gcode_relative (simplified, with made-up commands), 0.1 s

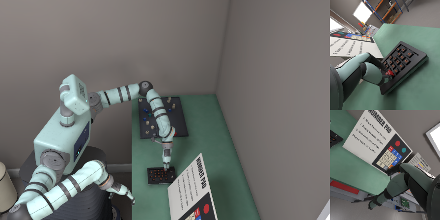R 420 -282 224, 0 0 -100, 100 0 0, 81, tips 13 -10 103, 18 89 104, 3 90 105. L 538 78 38, 2 -6 -100, -29 95 -6, 1, tips 12 -30 104, 13 -51 105, 6 -37 54. Camera 722 -985 1331, -14 76 -63, 98 21 3

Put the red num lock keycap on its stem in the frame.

T2 G91 G1 X-0.2 Y0.0 Z-2.6 A0.2 B0.1 C0.0 S0.0
